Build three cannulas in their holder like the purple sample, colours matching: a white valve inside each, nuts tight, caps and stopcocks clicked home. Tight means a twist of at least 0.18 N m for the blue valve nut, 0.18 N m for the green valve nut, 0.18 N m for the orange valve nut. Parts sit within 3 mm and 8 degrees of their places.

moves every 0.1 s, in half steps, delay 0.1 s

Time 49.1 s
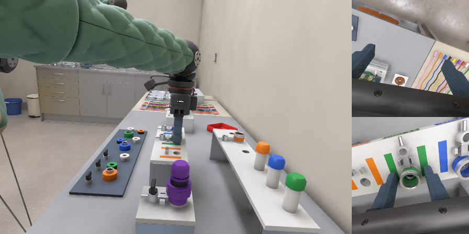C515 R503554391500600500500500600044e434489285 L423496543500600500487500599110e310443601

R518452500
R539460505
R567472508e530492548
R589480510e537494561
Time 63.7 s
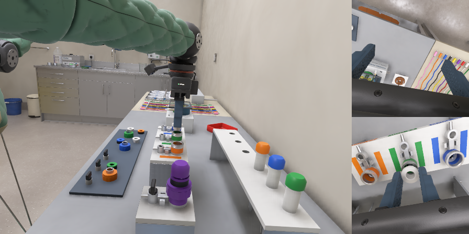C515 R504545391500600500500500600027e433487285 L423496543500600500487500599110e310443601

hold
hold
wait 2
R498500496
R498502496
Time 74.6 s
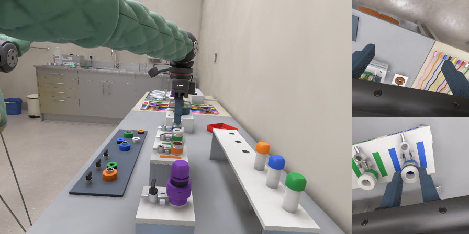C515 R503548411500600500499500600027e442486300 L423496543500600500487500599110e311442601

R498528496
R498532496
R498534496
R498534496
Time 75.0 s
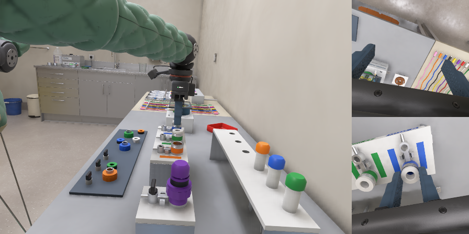C515 R504549411501600500499500600028e442487300 L423496543500600500487500599110e311442601

R498532496
R500498498500500500500
R498498498 L500498498
hold
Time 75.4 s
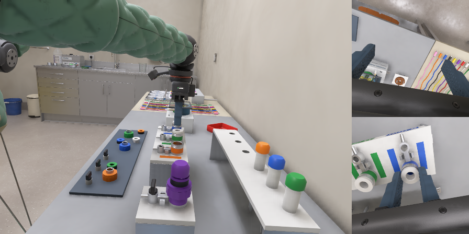C515 R504549411500600500499500600027e442487300 L424496543500600500487500599110e311442601

R496498496
hold
hold
hold
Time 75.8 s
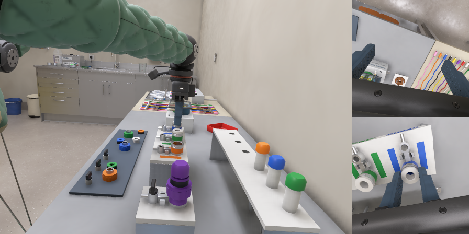C515 R504549410501600500499500600027e442487299 L423496543500600500487500599110e310443601

R498498498500500502510
R498498498500500502509
hold
hold
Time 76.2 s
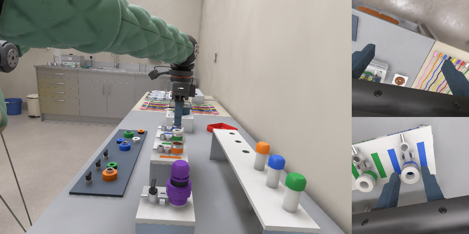C515 R504550410500600500499500600036e442487299 L423496543500600500487500599110e310443601

R498496498
R498488498
R498480498
R498482498
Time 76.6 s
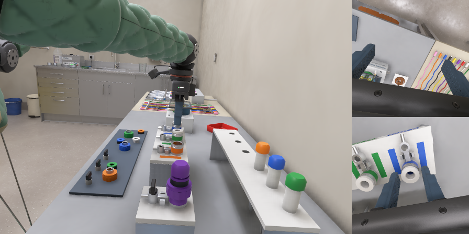C515 R503548410500600500499500600036e442486299 L423496543500600500487500599110e310443601

hold
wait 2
R498498496500500500479
hold
hold
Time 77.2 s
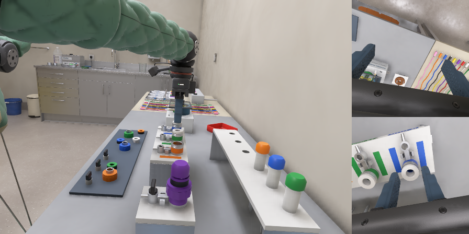C515 R503547410500600500499500600036e442486299 L423496543500600500487500599110e310443601

hold
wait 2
R500500498
R500504498
R498508498
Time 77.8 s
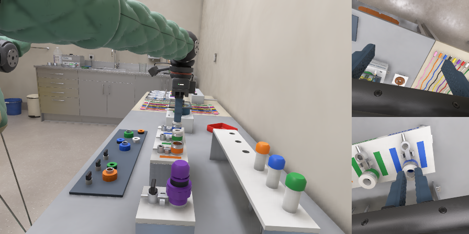C515 R504547410500600500499500600015e442486299 L423496543500600500487500599110e310443601

R498510498
R498512498
R498518498
R498522498
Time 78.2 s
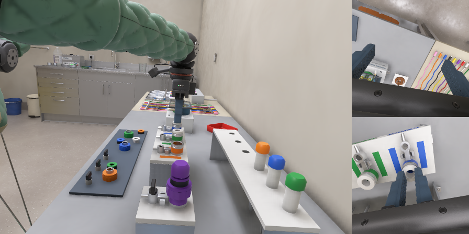C515 R504548410500600500499500600015e442486300 L423496543500600500487500599110e311443601

R498526498
R498532498
R498536498
R498540498
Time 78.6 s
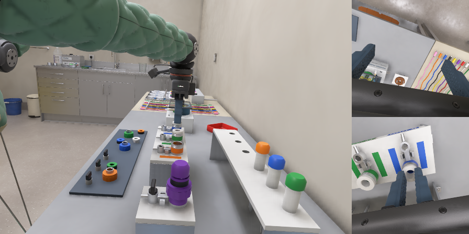C515 R503548410500600500499500600015e442487300 L423496543500600500487500599110e311442601

R498542498
R500500498500500500500
hold
hold
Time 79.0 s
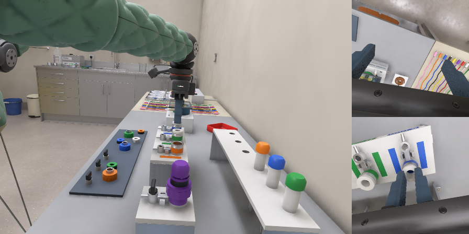C515 R504548411500600500499500600015e443487300 L423496543500600500487500599110e311443601

hold
L492494497
hold
R496498498500500500528
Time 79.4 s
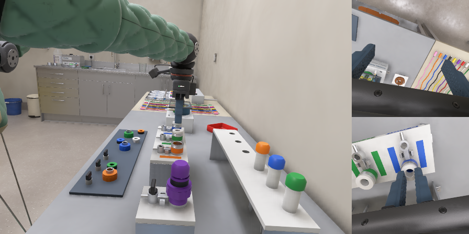C515 R504548411500600500499500600015e442487299 L423496543500600500487500599110e310443601

R496492498
R496490498
hold
R494486501
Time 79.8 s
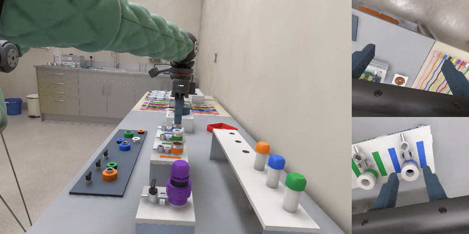C515 R504547411500600500499500600043e442487299 L423496543500600500487500599110e310443601

R487474507
R472474523
R451492542
R435514558e519502536
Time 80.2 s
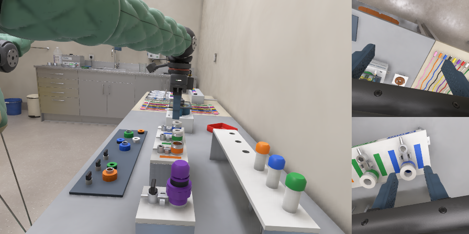C515 R500544414500600500499500600043e443485301 L423496543500600500487500599110e310443602

R429530562e522508540
R427538565e524514544
R427546563e524518546
R427550563
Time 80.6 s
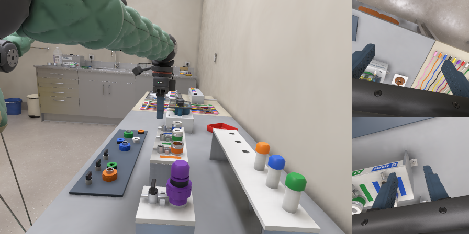C515 R487549426501600500499500600043e446485306 L423496543500600500487500599110e311443602

R429550560
R431550562
R437548558
R444544549
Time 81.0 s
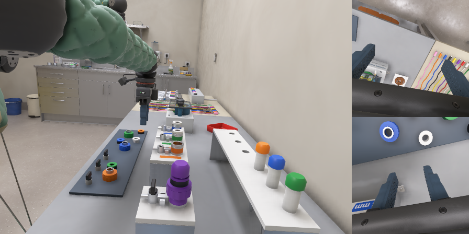C515 R471562441500600500499500600043e451490319 L423496543500600500487500599110e311443601

R459532534e515516539
R473518518
R488506505
hold
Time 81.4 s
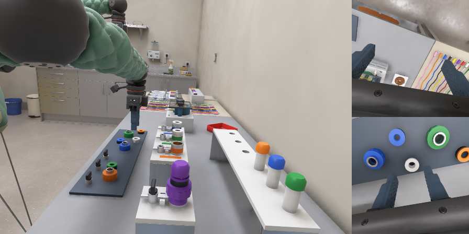C515 R464568447500600500499500600043e453492323 L423496543500600500487500599110e311442601

hold
hold
R504520500
R510544499
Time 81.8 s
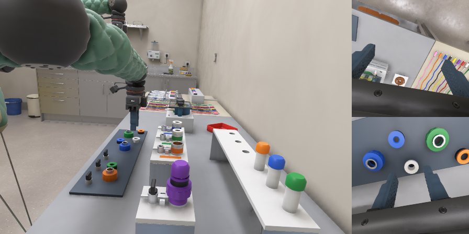C515 R464568448500600500499500600043e453492323 L423496543500600500487500599110e311442601

R508552499
R504542498
R498524498
R498506496
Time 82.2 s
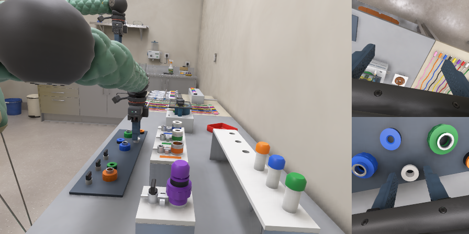C515 R465579448500600500499500600043e454498324 L423496543500600500487500599110e311442601

R498498498
hold
R498498498500502500460
R500498498500502500460
